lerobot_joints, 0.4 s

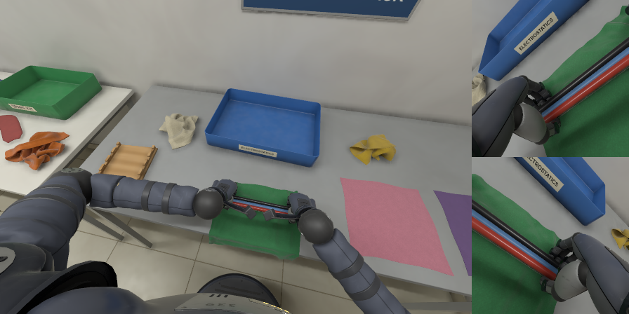R joints 0 26 -39 125 -6 -82 46, 396 -126 14, 0 -1 -100, 100 -1 0, 27, tips 15 29 123, 20 71 124, 4 72 124, -13 71 122, -28 72 109. L joints 47 39 -92 122 9 -79 84, 404 86 14, 0 0 -100, -99 12 0, 27, tips 15 -30 122, 21 -72 124, 4 -73 124, -13 -71 122, -28 -73 110. Torso joints 787. Base. Head 10 52. Camera 123 13 641, 61 11 -79, 17 -98 0
{"right_j1.pos": 0.1, "right_j2.pos": 26.0, "right_j3.pos": -38.7, "right_j4.pos": 125.3, "right_j5.pos": -6.3, "right_j6.pos": -82.2, "right_j7.pos": 46.4, "right_grip.pos": 28, "right_thumb_x.pos": 15.0, "right_thumb_y.pos": 29.0, "right_thumb_z.pos": 122.7, "right_index_x.pos": 20.5, "right_index_y.pos": 70.9, "right_index_z.pos": 124.1, "right_middle_x.pos": 3.9, "right_middle_y.pos": 71.6, "right_middle_z.pos": 124.2, "right_ring_x.pos": -12.6, "right_ring_y.pos": 70.5, "right_ring_z.pos": 121.7, "right_little_x.pos": -27.9, "right_little_y.pos": 72.3, "right_little_z.pos": 109.2, "left_j1.pos": 46.9, "left_j2.pos": 39.1, "left_j3.pos": -91.5, "left_j4.pos": 122.1, "left_j5.pos": 9.3, "left_j6.pos": -79.0, "left_j7.pos": 84.5, "left_grip.pos": 28, "left_thumb_x.pos": 15.4, "left_thumb_y.pos": -30.2, "left_thumb_z.pos": 122.3, "left_index_x.pos": 21.0, "left_index_y.pos": -72.0, "left_index_z.pos": 124.3, "left_middle_x.pos": 3.9, "left_middle_y.pos": -72.6, "left_middle_z.pos": 124.1, "left_ring_x.pos": -12.7, "left_ring_y.pos": -71.1, "left_ring_z.pos": 121.8, "left_little_x.pos": -27.6, "left_little_y.pos": -73.0, "left_little_z.pos": 109.6, "t1.pos": 786.8, "forward.pos": 0.0, "left.pos": 0.0, "turn_left.pos": 0.0, "pan.pos": 10.0, "tilt.pos": 52.1}

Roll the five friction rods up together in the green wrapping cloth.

{"right_j1.pos": 0.3, "right_j2.pos": 26.2, "right_j3.pos": -38.5, "right_j4.pos": 124.9, "right_j5.pos": -5.3, "right_j6.pos": -82.1, "right_j7.pos": 45.8, "right_grip.pos": 54, "right_thumb_x.pos": 15.0, "right_thumb_y.pos": 14.3, "right_thumb_z.pos": 123.7, "right_index_x.pos": 20.5, "right_index_y.pos": 84.0, "right_index_z.pos": 125.0, "right_middle_x.pos": 4.2, "right_middle_y.pos": 83.7, "right_middle_z.pos": 125.1, "right_ring_x.pos": -12.6, "right_ring_y.pos": 82.3, "right_ring_z.pos": 121.7, "right_little_x.pos": -26.9, "right_little_y.pos": 81.5, "right_little_z.pos": 109.2, "left_j1.pos": 46.8, "left_j2.pos": 39.1, "left_j3.pos": -91.3, "left_j4.pos": 121.8, "left_j5.pos": 9.8, "left_j6.pos": -79.0, "left_j7.pos": 84.7, "left_grip.pos": 54, "left_thumb_x.pos": 15.4, "left_thumb_y.pos": -15.4, "left_thumb_z.pos": 124.2, "left_index_x.pos": 21.1, "left_index_y.pos": -85.4, "left_index_z.pos": 125.3, "left_middle_x.pos": 3.9, "left_middle_y.pos": -84.6, "left_middle_z.pos": 125.1, "left_ring_x.pos": -12.7, "left_ring_y.pos": -82.9, "left_ring_z.pos": 121.9, "left_little_x.pos": -27.6, "left_little_y.pos": -84.0, "left_little_z.pos": 109.6, "t1.pos": 786.7, "forward.pos": 0.1, "left.pos": 0.0, "turn_left.pos": 0.0, "pan.pos": 10.1, "tilt.pos": 52.1}
